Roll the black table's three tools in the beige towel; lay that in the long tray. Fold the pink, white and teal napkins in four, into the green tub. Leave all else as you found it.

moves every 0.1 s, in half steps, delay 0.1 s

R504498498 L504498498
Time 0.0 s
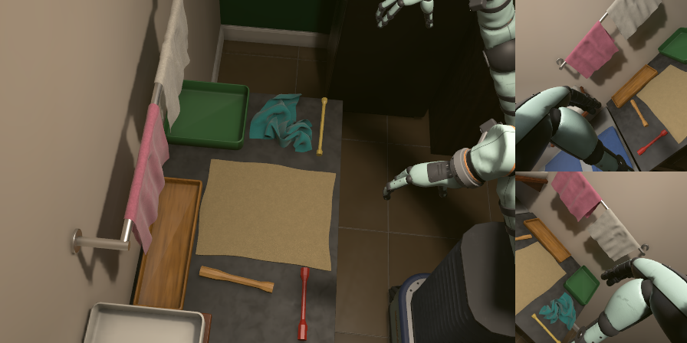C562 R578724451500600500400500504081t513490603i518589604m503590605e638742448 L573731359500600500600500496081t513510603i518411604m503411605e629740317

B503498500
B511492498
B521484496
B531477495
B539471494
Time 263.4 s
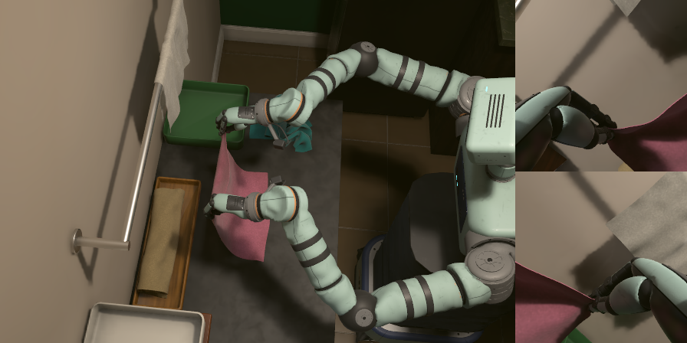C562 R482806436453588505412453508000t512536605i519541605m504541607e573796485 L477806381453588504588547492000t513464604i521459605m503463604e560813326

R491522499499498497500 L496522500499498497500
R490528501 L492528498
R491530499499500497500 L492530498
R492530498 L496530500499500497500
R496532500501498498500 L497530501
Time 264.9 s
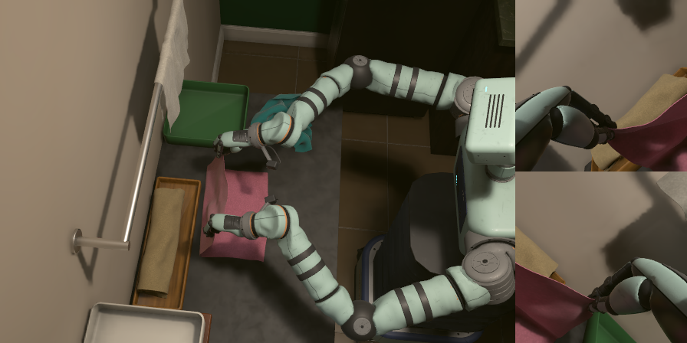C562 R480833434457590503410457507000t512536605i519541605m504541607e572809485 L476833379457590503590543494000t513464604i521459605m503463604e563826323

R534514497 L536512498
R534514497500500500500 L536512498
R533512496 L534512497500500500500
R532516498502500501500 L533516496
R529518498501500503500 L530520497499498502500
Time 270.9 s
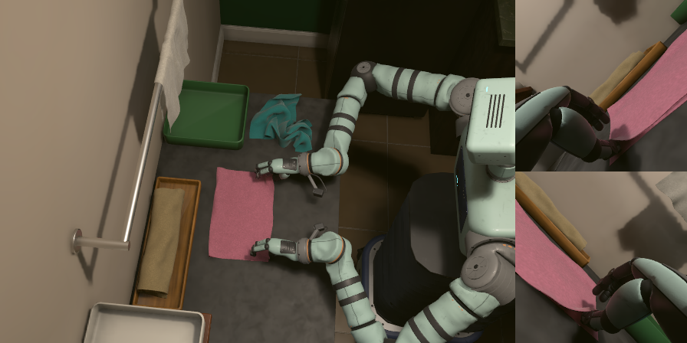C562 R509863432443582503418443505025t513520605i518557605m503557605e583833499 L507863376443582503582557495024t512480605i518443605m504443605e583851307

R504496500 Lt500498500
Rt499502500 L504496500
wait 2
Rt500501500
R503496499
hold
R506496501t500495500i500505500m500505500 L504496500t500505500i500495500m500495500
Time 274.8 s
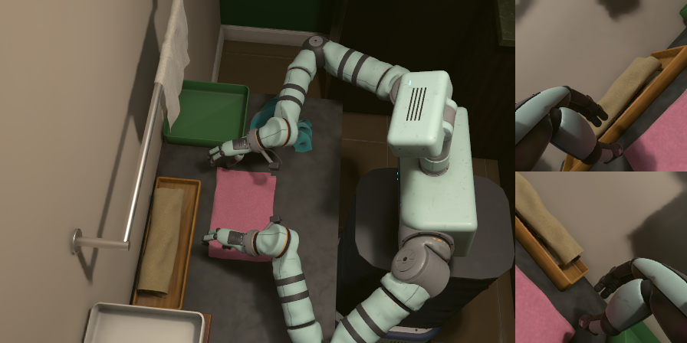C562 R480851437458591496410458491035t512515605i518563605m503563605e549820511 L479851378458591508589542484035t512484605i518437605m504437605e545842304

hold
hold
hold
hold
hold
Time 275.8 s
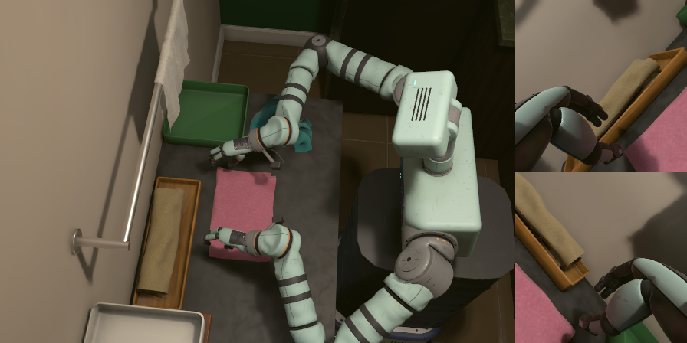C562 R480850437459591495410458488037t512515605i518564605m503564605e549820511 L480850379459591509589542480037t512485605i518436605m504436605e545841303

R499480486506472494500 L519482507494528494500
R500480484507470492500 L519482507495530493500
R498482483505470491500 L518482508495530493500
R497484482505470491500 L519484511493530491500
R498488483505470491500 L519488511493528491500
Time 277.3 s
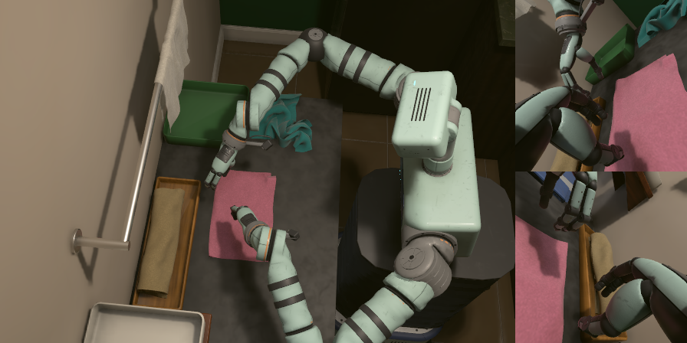C562 R478846421482598489444481419040t512513605i518566605m503566605e543805504 L496846390485598513547519414040t512487605i518435605m504434605e542825298

R502510478508472498500 L524510526492530498500
R503514479507472500500 L526512527492530498500
R504514477507474500500 L525514529492530498500
R504516477508474498500 L527516530492530498500
R503518476508474498500 L528518531491530499500
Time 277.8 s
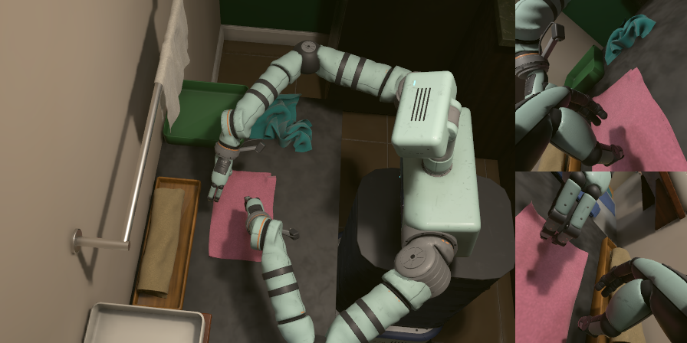C562 R479850415486599493467489406040t512513605i518566605m503566605e539808496 L502850397490599509521511403040t512487605i518435605m504434605e538826304

R503520476507474500500 L526520531493528500500
R503520479507476500500 L524520530494526499500
R504518481507480500500 L522516527494522499500
R505512487504484500500 L518512520496518500500
R505508491503490499500 L513508513497512498500
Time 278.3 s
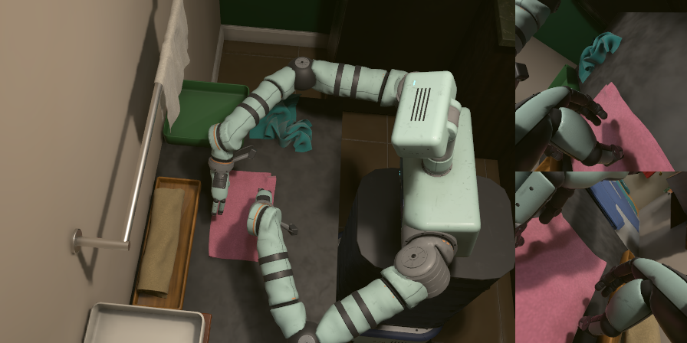C562 R479856409489599497489496401040t512513605i518566605m503566605e535813486 L508856404492600505497504400040t512487605i518435605m504434605e533829312

L508504507498506499500
R503498499500498500500
R502496501
hold
hold
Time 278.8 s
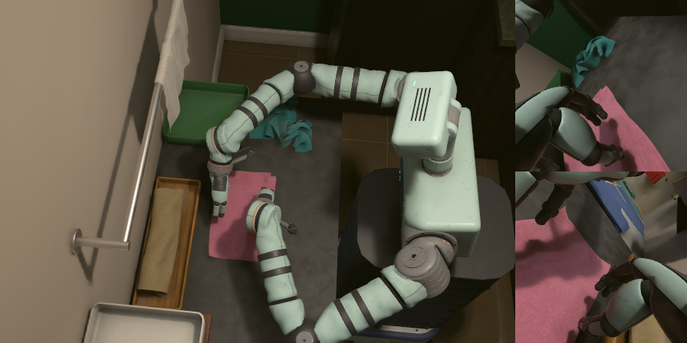C562 R479857408490599497493496400040t512513605i518566605m503566605e535814484 L509857406493600504493503400040t512487605i518435605m504434605e532829314

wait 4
R503502499 L502502501
R503506499501500498500 L502506501
R502510501 L502510501
R502514501501500498500 L500514500499500497500
R502516501502500497500 L501516498
R502516501502500497500 L503516499
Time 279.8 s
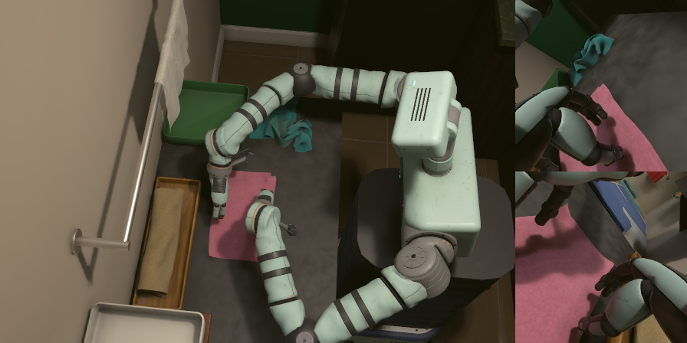C562 R479860408491600498493497400040t512513605i518566605m503566605e534816483 L509860405494600504493503400040t512487605i518435605m504434605e533831314

R503514502 L503514502
R504514500 L502514501
R503512499 L502514501
R502510501 L502512501
R502508501 L503508499500500500500
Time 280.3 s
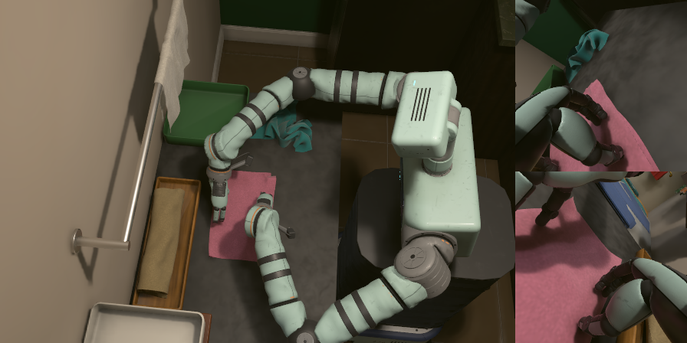C562 R479865408493600499493498400040t512513605i518566605m503566605e535818482 L509865405495600504493503400040t512487605i518435605m504434605e534834314

R502506501 L503506499t501500500
R502504501
Rt501500500 L500506500
Rt502500500
Lt503501500
Rt502503500i500497500m500497500 Lt502498500i500503500m500503500
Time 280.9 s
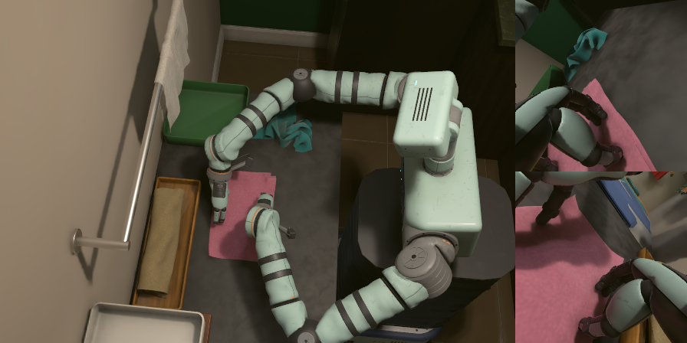C562 R479866408492600499493498400040t512513604i518566605m503566605e535819481 L509865405495600503493503400040t511487604i518435605m504434605e534834315

Rt501505500i500495500m500495500 Lt502495500i500505500m500505500
Rm500495500 Li500505500m500505500
R502504501i500495500m500495500 L500506500501500498500i500506500m500505500
Rt501505500i500495500m500495500 Li500506500m500505500
Ri500495500m500495500 L500506500501500498500t501496500i500506500m500505500
Rt501505500i500495500m500495500 Li500506500m500505500
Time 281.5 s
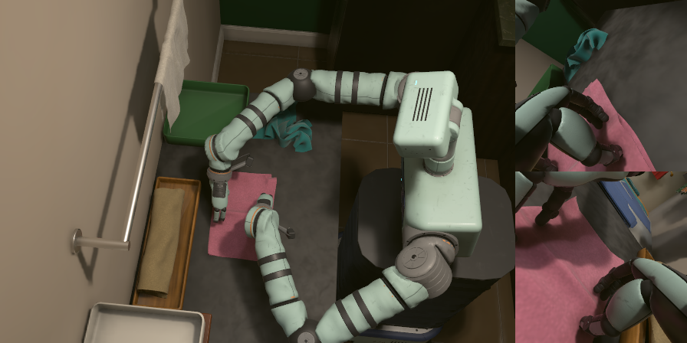C562 R479865408492600499493498400032t511515605i518560605m503559605e535819481 L509865405495600503493503400032t512485604i517440606m504441605e534834315

Rt501505500i500494500m500495500 L500506500504500498500t501495501i500507500m500505500
Rt501506500i500494500m500495500 Li500507500m500505500
R502504501501500498500t501506500i500494500m500495500 L501508498501500498500t501494500i500507500m500505500
R501504503t501506500i500494500m500495500 L502508501501500498500t501493500i500507500m500506500
Rt501506500i500494500m500495500 Lt501492500i500507500m500506500
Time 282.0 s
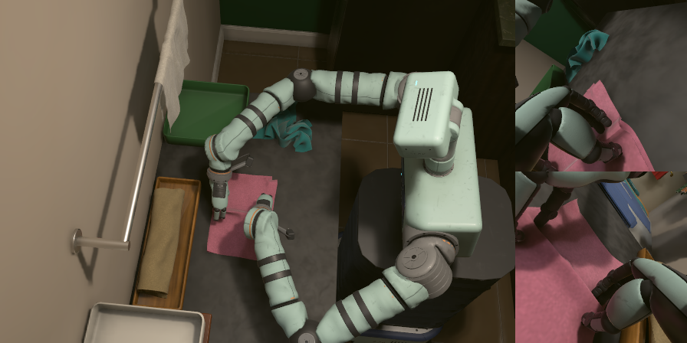C562 R479865407493600499493499400020t512520605i517553606m503551605e534819481 L509865405496600505493504400022t511483605i517449606m504449606e534835314

Rt501506500i500493500m500495500 Lt501497500i500508499m500506500
Rt500506500i500493500m500494500 L502508501502500497500i500508498m500506499
Rt500506500i500492499m500494500 Li500507498m500506499
Rt500506500i500492498m500494500 L499508502m500506500
Rt500507500i500493498m500494500 L499508502503500499500t502496500i500501500m500503500
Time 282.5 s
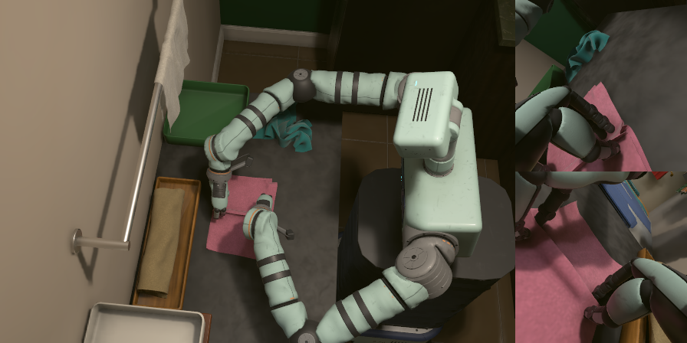C562 R479865407493600499493498400005t512527605i518545606m503544606e534819481 L509865405498600505493505400009t511481605i518460605m504458605e534835314

Rt501507498m500497498 Lt502489498i500502499m500501499
Rt502514495i499491496m500495497 Lt502481496i499507497m500503498
Rt502521492i498487494m501493496 Lt503478494i499509496m500504497
Rt502522493i498486494 L502508501501500498500i499508496m500505497
Rt502521492
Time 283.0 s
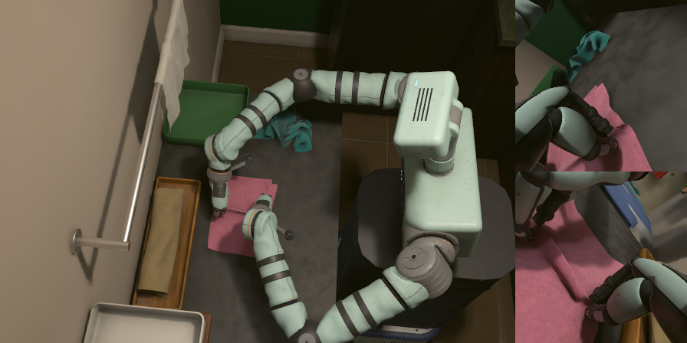C562 R479865408493600499493499400000t512529605i518541605m503540606e534819481 L509865405498600506493506400001t511475604i517463604m503461605e534835314

hold
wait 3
R499500502 L502502501
R499494502 L502496501
R501486503 L502488501t503483495
R503478502 L502480501500500500500m502505498
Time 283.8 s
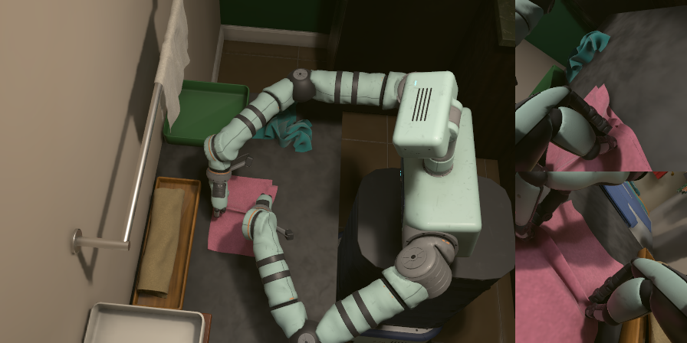C562 R479865408493600500493499400000t512529605i518540605m504540606e534818481 L509865405498600506493506400000t511474604i516462604m502461604e534835314

R504474500499500502500 L504474500i500510495
R504474500 L504474500499500502500
R503476502499500502500e498484499 L502476501
R502476501 L502476501
R502476501499500502500 L502476501499500502500t503483494i498510495m500507497
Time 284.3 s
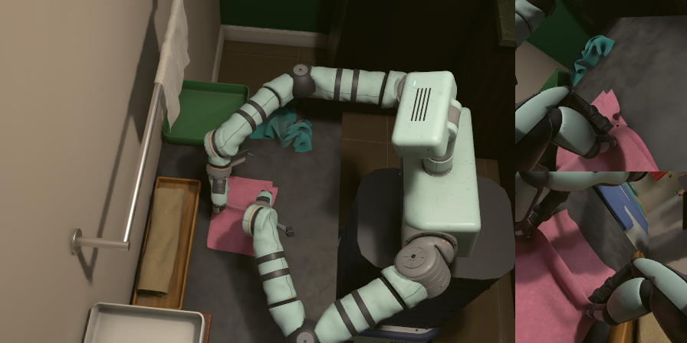C562 R479859408492600499493498400000t512529605i518540605m504540606e534815482 L509860405498600505493505400000t512473604i518462604m504461605e533831314

R503478502498500503500 L502476501
R504476500 L503476502499500502500
R503476499499500502500 L503476502499500502500
R502476501499500502500 L502476501499500502500
R503476502500500504500 L502478501499500502500
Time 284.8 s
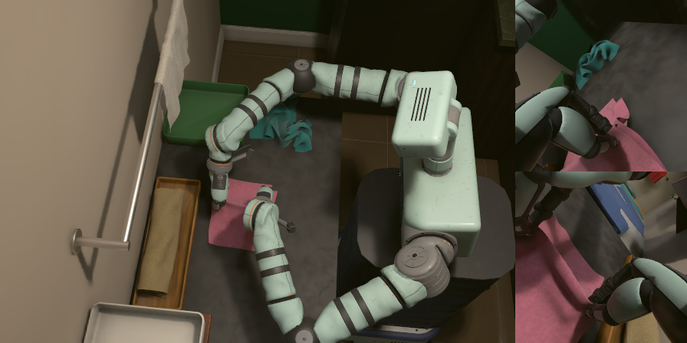C562 R479854408490599498493497400000t512529605i518540605m504540606e534811483 L509853406496600505493504400000t512473604i517462604m505462606e531827314

R503478502 L503480502
R502482501 L503482502499500502500
R502486501 L502484501
R502488501499500502500 L502488501
hold
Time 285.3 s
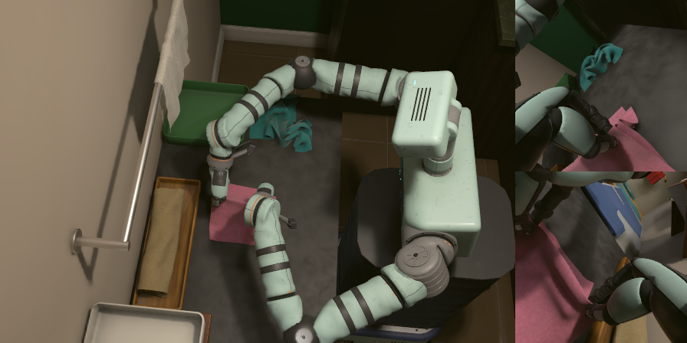C562 R479849408488599498493497400000t512529605i518540605m504540606e534809484 L509849406495600504493503400000t512473604i517462604m505462606e530823315

hold
hold
R503496499
R503490499 L503490502
R504482498501502503500 L503482502501500503500
R504474498501502505500 L502474504500500504500e496496507
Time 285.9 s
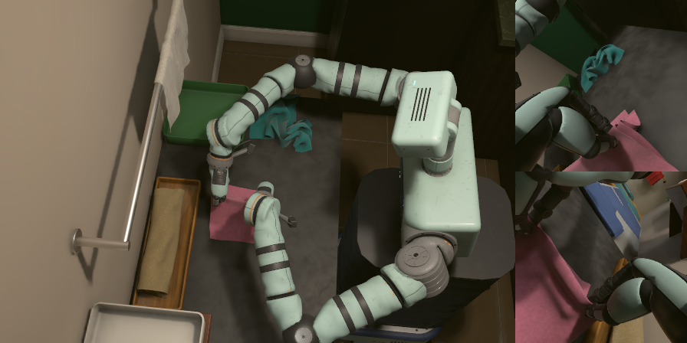C562 R479847408487599497493497400000t512529605i518540605m504540606e534808484 L509847406495600504493503400000t512473604i517462604m505462606e530823315

R502468497500502507500 L502468504500502504500
R501466498500502507500 L501466505500502504500
R500466500499502506500 L501466505501502505500
R500468500499502506500 L499466506501500505500
R499468502500500507500 L499466506500500504500
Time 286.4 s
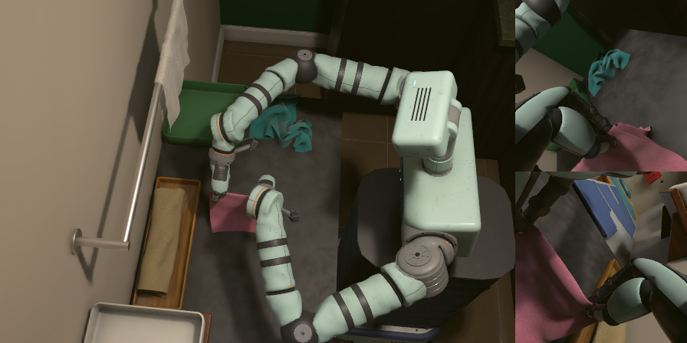C562 R478839407481598498491496400000t512529605i518540605m504540606e535804485 L509839407490599505491504400000t512473604i517462604m505462606e529819316

R495466504500500507500 L496468507500500504500
R494468506501500505500 L493470508501500505500
R493472508501500505500 L493472508501500505500
R493476508501500505500 L494476506500500504500
R496482507500500504500 L495480504
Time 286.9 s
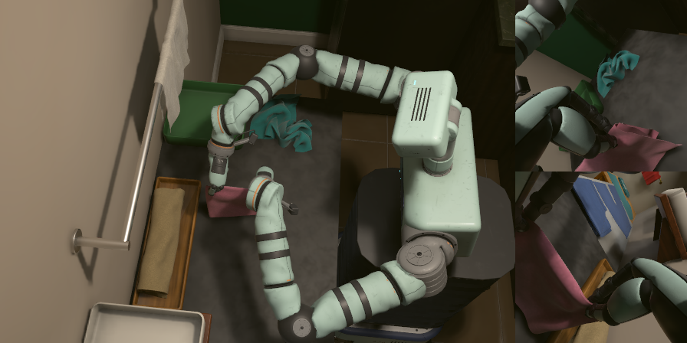C562 R476831408476597499491497400000t512529605i518540605m504541606e535800485 L506831409486599505491504400000t512473604i517462604m505462606e527814318

R499486506 L498486503
R501492503 L501492503
L502496501
hold
hold
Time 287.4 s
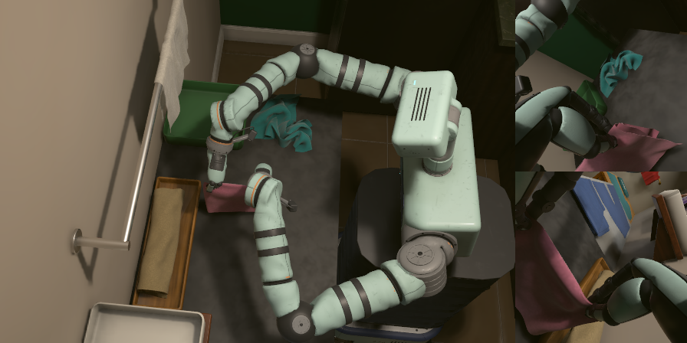C562 R475829409474597499491496400000t512529605i518540605m504541606e535799486 L505829409485599505491503400000t512473604i517462604m505462606e527812319

hold
hold
hold
hold
hold
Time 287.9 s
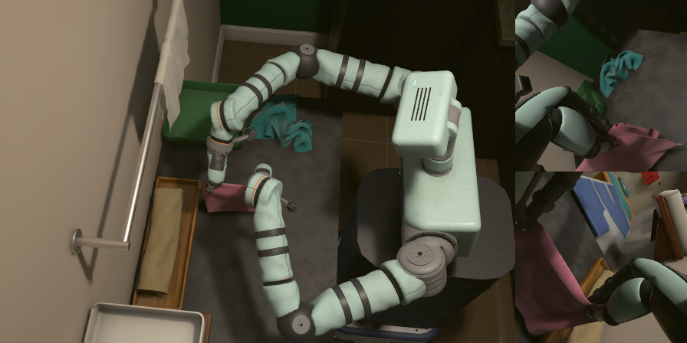C562 R475829409474597499491496400000t512529605i518540605m504541606e535799486 L506829409485599505491503400000t512473604i517462604m505462606e527812319

hold
hold
hold
hold
hold
B500494500
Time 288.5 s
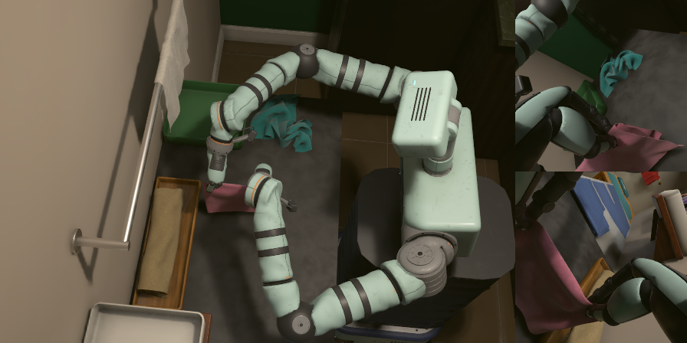C562 R475829409474597499491496400000t512529605i518540605m504541606e535799486 L506829409485599505491503400000t512473604i517462604m505462606e527812319

B500481500
L502496508499500502500 B500466501
R503496518499500502500 L504496516 B500455501
B500449500
B500450500
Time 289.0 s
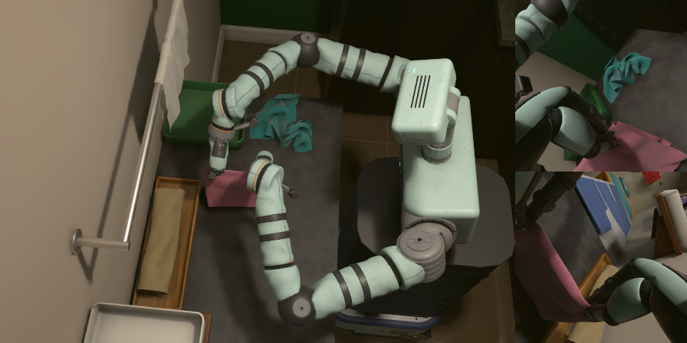C562 R476829422474597499491497400000t512529605i518540605m504541606e536799500 L507829422485599505491504400000t512473604i517462604m505462606e528812333

B500457501
B500469500
B500485500
hold
hold
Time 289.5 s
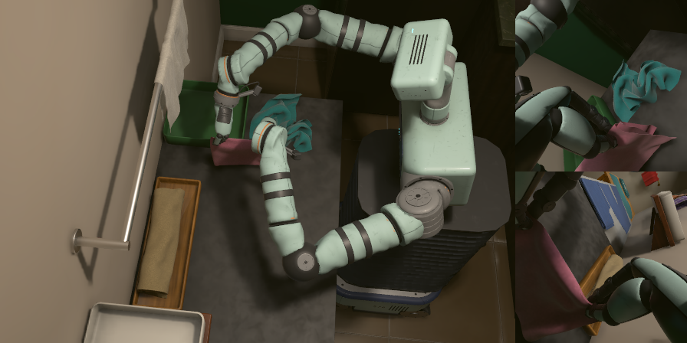C562 R478829443474597498492496400000t512529605i518540605m504541606e538799518 L509829443484599504491503400000t512473604i517462604m505462606e530812351

hold
hold
hold
hold
hold
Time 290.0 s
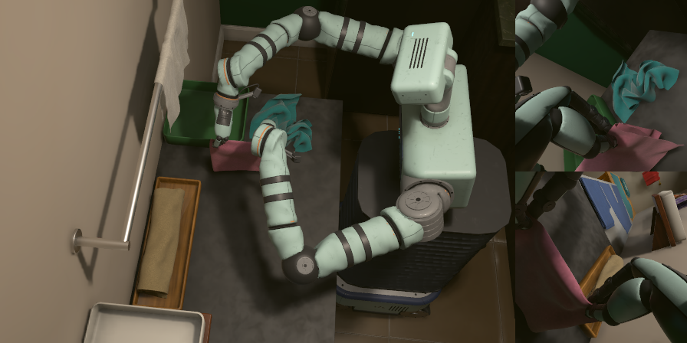C562 R478829441474597499491497400000t512529605i518540605m504541606e538799518 L509829442485599504491503400000t512473604i517462604m505462606e530812352

hold
hold
hold
hold
hold
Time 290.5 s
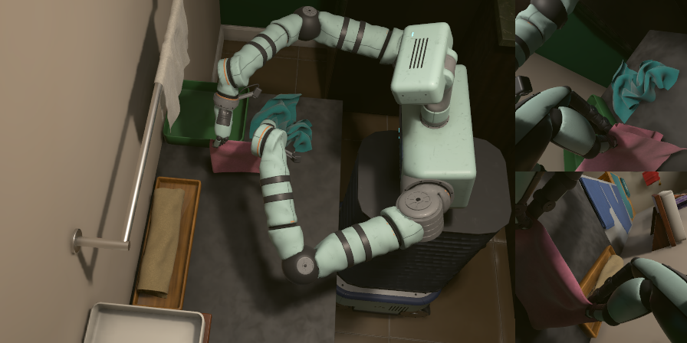C562 R478829441474597499492497400000t512529605i518540605m504541606e538799518 L509829442485599505491503400000t512473604i517462604m505462606e530812352

hold
hold
hold
hold
hold
